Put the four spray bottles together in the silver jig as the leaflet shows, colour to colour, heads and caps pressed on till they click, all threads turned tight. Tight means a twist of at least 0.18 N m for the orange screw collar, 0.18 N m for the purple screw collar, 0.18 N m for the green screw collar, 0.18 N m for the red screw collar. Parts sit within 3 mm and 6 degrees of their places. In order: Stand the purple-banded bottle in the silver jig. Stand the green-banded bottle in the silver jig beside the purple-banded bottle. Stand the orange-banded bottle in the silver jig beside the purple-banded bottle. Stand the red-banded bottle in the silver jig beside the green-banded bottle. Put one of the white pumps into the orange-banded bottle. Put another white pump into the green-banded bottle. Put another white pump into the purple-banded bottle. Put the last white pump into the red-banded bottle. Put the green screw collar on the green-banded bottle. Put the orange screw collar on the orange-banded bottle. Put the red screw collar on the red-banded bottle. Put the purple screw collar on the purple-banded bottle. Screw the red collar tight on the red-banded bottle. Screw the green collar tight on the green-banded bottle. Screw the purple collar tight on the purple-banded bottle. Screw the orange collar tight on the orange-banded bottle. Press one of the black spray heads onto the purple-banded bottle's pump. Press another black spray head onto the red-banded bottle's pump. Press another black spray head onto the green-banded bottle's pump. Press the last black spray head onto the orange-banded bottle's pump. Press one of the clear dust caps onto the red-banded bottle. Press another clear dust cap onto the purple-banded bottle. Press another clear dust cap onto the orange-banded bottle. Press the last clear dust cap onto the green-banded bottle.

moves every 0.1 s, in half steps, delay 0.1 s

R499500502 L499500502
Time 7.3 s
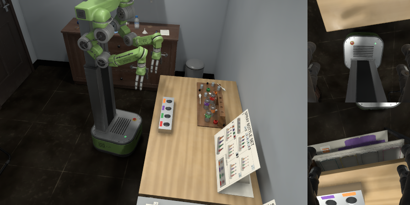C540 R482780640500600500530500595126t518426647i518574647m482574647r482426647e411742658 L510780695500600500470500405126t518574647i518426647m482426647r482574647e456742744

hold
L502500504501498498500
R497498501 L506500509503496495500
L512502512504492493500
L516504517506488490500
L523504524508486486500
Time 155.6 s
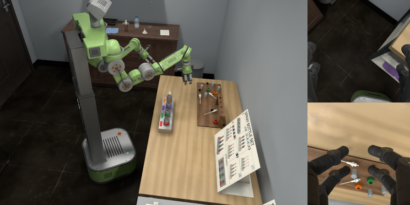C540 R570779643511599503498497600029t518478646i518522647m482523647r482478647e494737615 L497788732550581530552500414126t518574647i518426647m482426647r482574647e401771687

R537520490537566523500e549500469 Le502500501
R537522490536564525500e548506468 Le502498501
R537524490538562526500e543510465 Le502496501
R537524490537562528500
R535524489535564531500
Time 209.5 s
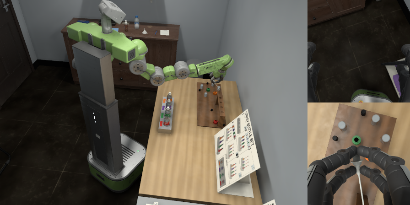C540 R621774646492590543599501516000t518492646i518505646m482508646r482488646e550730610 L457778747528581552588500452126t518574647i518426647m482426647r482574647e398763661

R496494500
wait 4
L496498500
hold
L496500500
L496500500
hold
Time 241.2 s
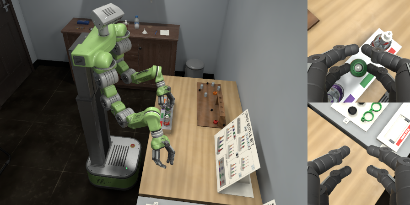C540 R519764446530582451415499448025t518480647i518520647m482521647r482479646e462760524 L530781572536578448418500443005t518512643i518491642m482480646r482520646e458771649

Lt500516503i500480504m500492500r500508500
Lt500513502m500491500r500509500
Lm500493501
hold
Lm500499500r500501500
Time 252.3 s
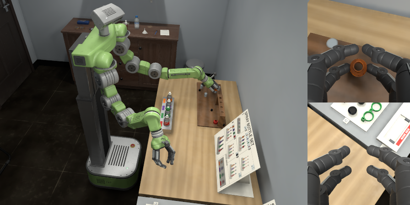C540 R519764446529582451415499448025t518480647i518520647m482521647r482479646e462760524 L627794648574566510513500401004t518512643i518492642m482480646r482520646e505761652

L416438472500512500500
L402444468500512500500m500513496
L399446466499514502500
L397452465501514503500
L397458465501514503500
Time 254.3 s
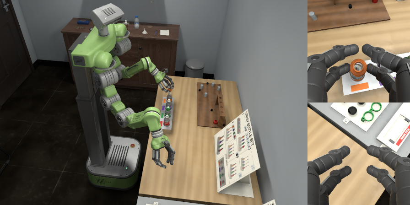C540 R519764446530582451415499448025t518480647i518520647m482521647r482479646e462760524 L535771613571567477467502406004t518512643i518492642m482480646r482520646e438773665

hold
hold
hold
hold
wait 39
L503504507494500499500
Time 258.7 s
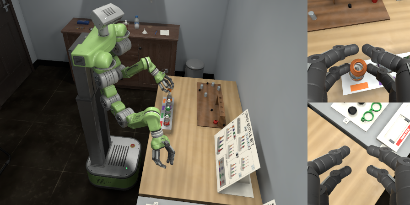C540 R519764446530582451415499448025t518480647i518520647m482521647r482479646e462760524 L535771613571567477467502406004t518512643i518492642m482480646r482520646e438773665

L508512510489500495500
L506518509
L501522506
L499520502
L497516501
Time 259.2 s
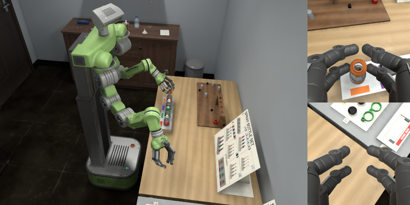C540 R519764446530582451415499448025t518480647i518520647m482521647r482479646e462760524 L536776614572564473467498406004t518512643i518492642m482480646r482520646e435775666

hold
L498502503
hold
hold
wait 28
L497500501506500501500
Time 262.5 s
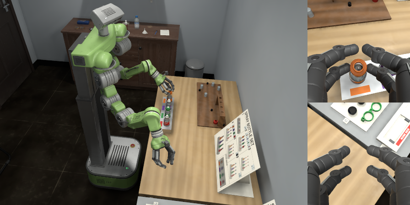C540 R519764446530582451415499448025t518480647i518520647m482521647r482479646e462760524 L536777614572564473467498406004t518512643i518492642m482480646r482520646e434775667

L496502500510500504500
L497506501508500503500
L498510503
L498510503
L498508503i500499500r500487496
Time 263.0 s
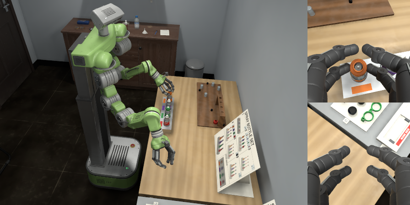C540 R519764445530582451415499448025t518480647i518520647m482521647r482479646e462760524 L536779614571567477467502406004t518512643i518492642m482480646r482520646e435775666

L498504503t500504501i500495502m500508498r500492498
Lt500511503i500486504m500499500r500502500
Lt500516503i500481505m500492501r500508501
Lt500513502i500484503m500491501r500509501
hold
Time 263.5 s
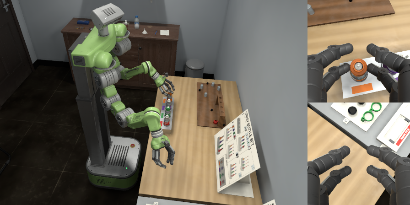C540 R519764446530582451415499448025t518480647i518520647m482521647r482479646e462760524 L536780614571567477467502406032t518525646i518477646m482476646r482524646e435775666

Lr500503500
Lm500499500
hold
hold
L499484502
L497464501
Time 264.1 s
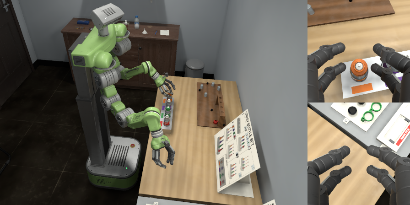C540 R519764446530582451415499448025t518480647i518520647m482521647r482479646e462760524 L536779614571567477467502406042t518529647i518471647m482471647r482529647e435775666

L497440501
L499424502
L499432502
L498454503
L498478503
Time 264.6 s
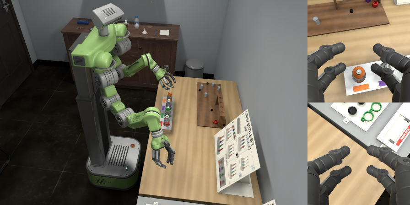C540 R519764445530582451415499448025t518480647i518520647m482521647r482479646e462760524 L536763614571567477467502406042t518529647i518471647m482471647r482529647e441770662

hold
L499498502
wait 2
B499503495
B496508487
B493514477
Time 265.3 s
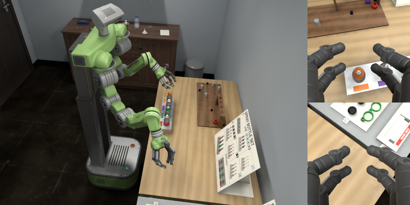C540 R517764445529582450414499449025t518480647i518520647m482521647r482479646e460760525 L536762613571567476466502406042t518529647i518471647m482471647r482529647e442770663

B491519468
B489525460
B486530452
B484534444
B483538438
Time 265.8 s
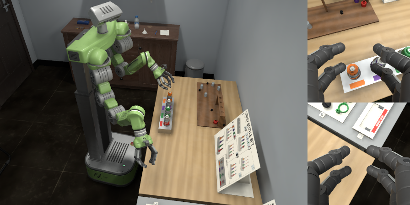C540 R487764447521582447407499462025t518480647i518520647m482521647r482479646e441760535 L530762610566567466453502412042t518529647i518471647m482471647r482529647e445770674

B483542432
B482545427
B480547423
B479549421
B479550420
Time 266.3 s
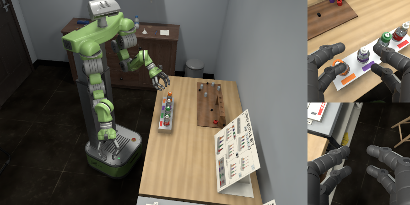C540 R435764460506582443401499488025t518480647i518520647m482521647r482479646e413760558 L520762606555567450431502428042t518529647i518471647m482471647r482529647e456770690

B479550419
B480550419
B480549421
B481547425
B481544429
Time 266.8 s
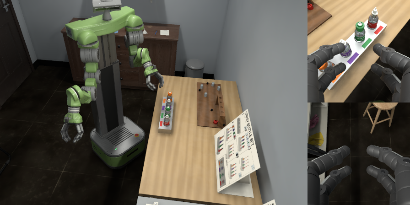C540 R382764491489582443402500519025t518480647i518520647m482521647r482479646e392760590 L508762604537567435412502452042t518529647i518471647m482471647r482529647e472770704

B482541434
B484537440
B486533446
B488528454
B490522462
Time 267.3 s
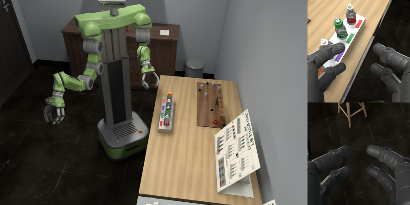C540 R350763525476582447409500541025t518480647i518520647m482521647r482479646e382760617 L499762606521567428404502473042t518529647i518471647m482471647r482529647e486770710

B492517471
B494512480
B496507489
hold
hold
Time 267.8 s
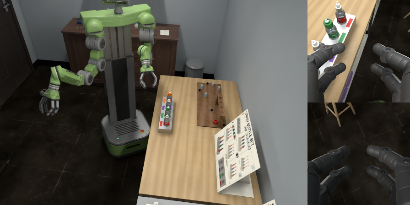C540 R341764538472582450412499548025t518480647i518520647m482521647r482479646e381760626 L496762607515567427402502481042t518529647i518471647m482471647r482529647e490770712

hold
L513500498498498499500m500501500e500508493
L530498497497496498500
L553498490494492499500
L576498484492488497500
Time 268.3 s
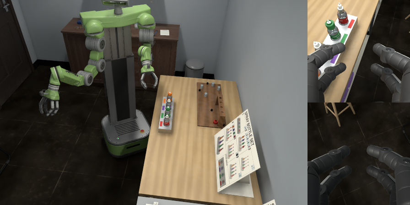C540 R341764537472582450412499548025t518480647i518520647m482521647r482479646e381760625 L500762605517565426402503479042t518529647i518471647m482471647r482529647e490771710

L596502477490484494500t500499500
L610506474488480493500
L616510473485480493500
L617514471485480493500
L616520473486480492500
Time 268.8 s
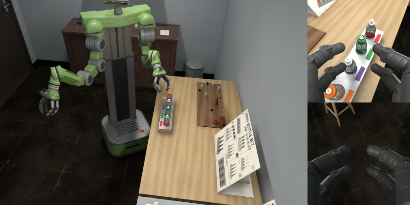C540 R341764537472582450412499548025t518480647i518520647m482521647r482479646e381760625 L528764598532557424407504464041t518528647i518471647m482472647r482529647e491775704

L616526473486480492500
L613532473486480492500
L611536472486480492500
L610542474488480493500
L609546476487480494500
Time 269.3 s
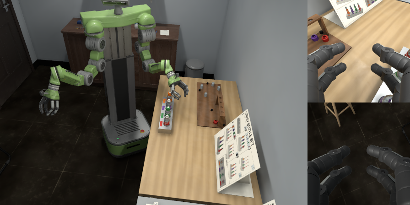C540 R341764537472582450412499548025t518480647i518520647m482521647r482479646e381760625 L559772589548546425415505448041t518528647i518471647m482472647r482529647e497779695

L607550475485482493500
L605554475486482492500
L600558475488482493500
L597558476488482493500
L586554478490484494500
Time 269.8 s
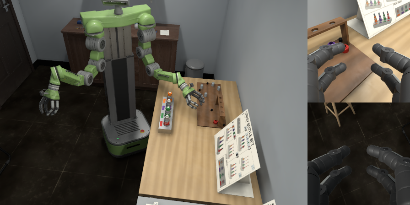C540 R341764537472582450412499548025t518480647i518520647m482521647r482479646e381760625 L585785582561536430424503435041t518528647i518471647m482472647r482529647e504781688

L569546484491488495500
L549532490493492496500
L528518494
L511508497498498499500
L503500502
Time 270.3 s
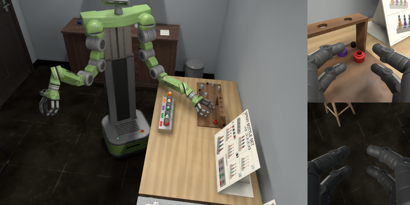C540 R341764537472582450412499548025t518480647i518520647m482521647r482479646e381760625 L602795577569529434430501428041t518528647i518471647m482472647r482529647e512782680

hold
hold
L505506491499492502500e506484483
L513512480499486502500
L516514477500490500500
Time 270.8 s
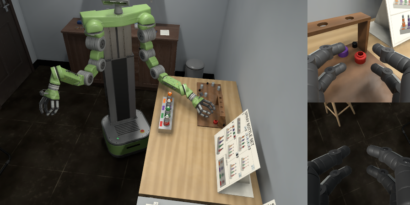C540 R341764538472582450412499548025t518480647i518520647m482521647r482479646e381760626 L604796575573529437435500424041t518528647i518471647m482472647r482529647e513779677

L520516482
L522514483500498500500
L522514483
L520516482
L519516484
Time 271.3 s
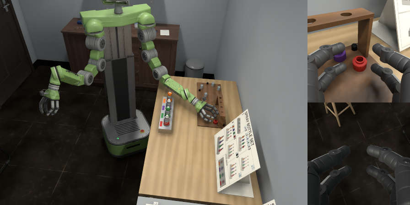C540 R341764538472582450412499548025t518480647i518520647m482521647r482479646e381760626 L610801569574529439436501423041t518528647i518471647m482472647r482529647e518777670

L517512487
L512508491
L505504496
hold
hold
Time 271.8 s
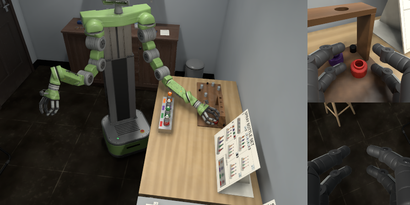C540 R341764538472582450412499548025t518480647i518520647m482521647r482479646e381760626 L613804567574529439436501423041t518528647i518471647m482472647r482529647e521775667

Lt500497500i500503500m500503500r500497500
L501498503t500491500i500509500m500509500r500491500
Lt500489500i500512500m500512500r500488500
Lt500497499i500504499m500505499r500496499
Lt500495498i500509497m500509497r500491497
Lt500493497i500512496m500514495r500486495
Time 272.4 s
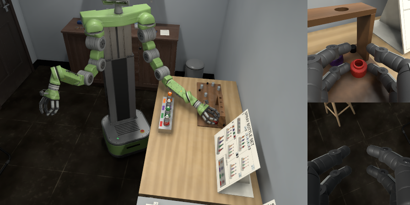C540 R341764537472582450412499548025t518480647i518520647m482521647r482479646e381760626 L613804567574529439436500423022t518519646i518481646m482480647r482522646e521775667

Lt500491497i500512496m500515495r500485495
hold
Lt500498499
Lm500514495
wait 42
L491490511
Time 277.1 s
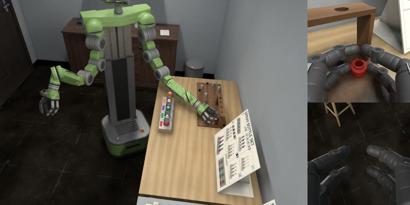C540 R341764538472582450412499548025t518480647i518520647m482521647r482479646e381760626 L613804567574529439436500423002t518511643i518493642m482480646r482521646e521775667

L480480521
L466468533502502497500
L454456540509504494500
L453456530526510485500
L459458512542516474500
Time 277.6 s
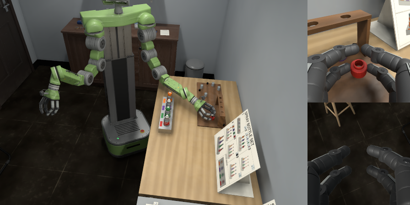C540 R341764538472582450412499548025t518480647i518520647m482521647r482479646e381760626 L604796574573530439435507425002t518511643i518493642m482480646r482521646e513778676

L463464498553520467500
L466466491561522462500
L467466489564524462500
L468468492565524463500
L466468491565524463500
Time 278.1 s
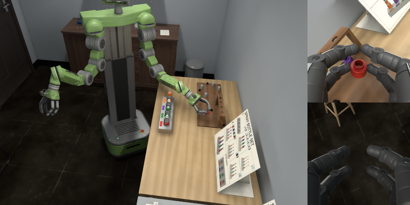C540 R341764537472582450412499548025t518480647i518520647m482521647r482479646e381760626 L595788573573537442433557453002t518511643i518493642m482480646r482521646e510775675

L466466491564526465500
L466470491564526465500
L466472491564528465500
L466472491564528465500
L466474491563528466500
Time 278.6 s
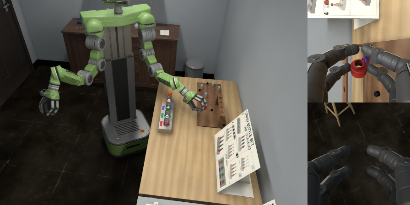C540 R341764537472582450412499548025t518480647i518520647m482521647r482479646e381760626 L586780570574545449456589514002t518511643i518493642m482480646r482521646e508770670

L467476489563530466500
L468478492563530466500
L468478492565530467500
L466480491564530469500
L466480491564530469500
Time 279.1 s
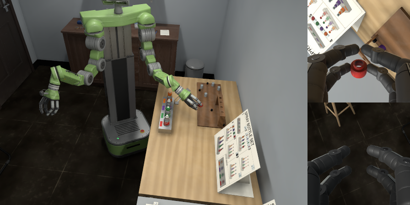C540 R341764537472582450412499548025t518480647i518520647m482521647r482479646e381760626 L575773567576549458501565576002t518511643i518493642m482480646r482521646e504763664

L468482492566530470500
L468484492566530473500
L466486491566532473500
L468488492566532473500
L468488492566530473500
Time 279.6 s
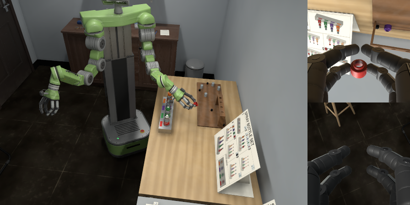C540 R341764537472582450412499548025t518480647i518520647m482521647r482479646e381760626 L566769564579551466537504593002t518511643i518493642m482480646r482521646e500757658

L466488491565530474500
L466490491565532474500
L468492492567532476500
L468494492567532476500
L468496492567530476500
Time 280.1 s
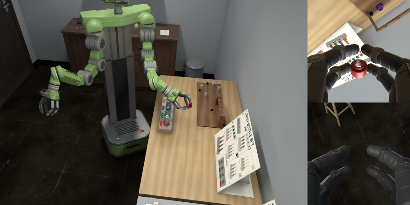C540 R341764537472582450412499548025t518480647i518520647m482521647r482479646e381760626 L557767561583550474554441560002t518511643i518493642m482480646r482521646e496752652

L465498492569530477500
L466496491570530478500
L468500492569528479500
L468500492569528479500
L466502493569528479500
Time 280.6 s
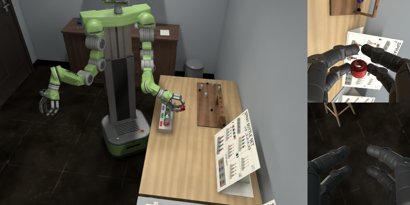C540 R341764537472582450412499548025t518480647i518520647m482521647r482479646e381760626 L547767558587546482545411494002t518511643i518493642m482480646r482521646e491746646

L465504492568528481500
L466506491570526482500
L466506491573526481500
L466506493573524481500
L466508493570524482500
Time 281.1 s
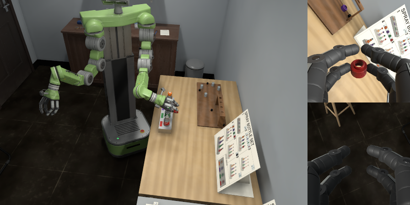C540 R341764537472582450412499548025t518480647i518520647m482521647r482479646e381760626 L539768555591540487523428435002t518511643i518493642m482480646r482521646e486741641

L468508492570524482500
L469508493564522483500
L473506495558520486500
L479506499547516489500
L484504499536512492500
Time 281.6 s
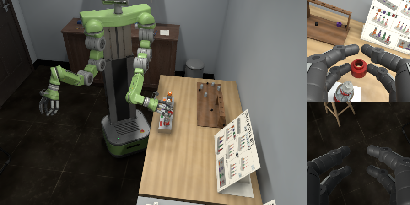C540 R341764537472582450412499548025t518480647i518520647m482521647r482479646e381760626 L530770552595531491497480402002t518511643i518493642m482480646r482521646e480735634

L490502501522508495500
L494500501514504497500
Le500552507
Le503554511
Le502556513
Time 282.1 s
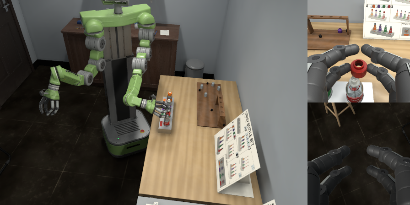C540 R341764537472582450412499548025t518480647i518520647m482521647r482479646e381760626 L527771552596528491490501401002t518511643i518493642m482480646r482521646e478735632

Le502556513
Le502556513
L501498506
L499500509e500512507
L495504516500502500500e498528515
L495510516e499528513
L498518511e498518503
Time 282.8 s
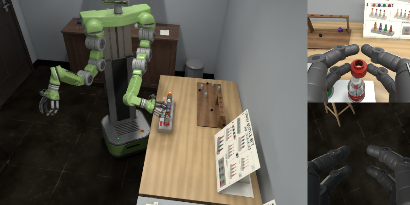C540 R341764537472582450412499548025t518480647i518520647m482521647r482479646e381760626 L526772553595528490489501401002t518511643i518493642m482480646r482521646e478738634

Re499500497 L500522507e499518497
L501520506
L502512504
hold
hold
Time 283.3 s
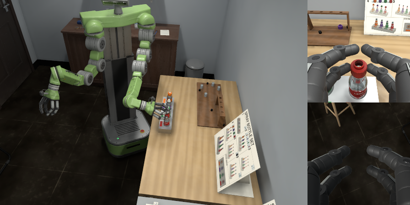C540 R341764537472582450412499548025t518480647i518520647m482521647r482479646e381760626 L526777554595528490489501401002t518511643i518493642m482480646r482521646e478742635

hold
hold
hold
L501498506
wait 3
L501504503
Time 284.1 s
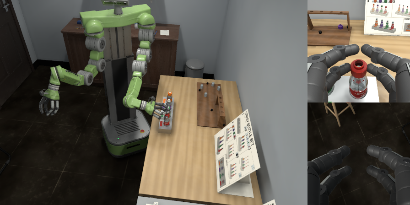C540 R341764537472582450412499548025t518480647i518520647m482521647r482479646e381760626 L526777554595528490489501401002t518511643i518493642m482480646r482521646e478742635

L501508503
L500510504
L501512506
Lt500504502i500495502m500508497r500491497
Lt500512503i500485504m500498499r500501499
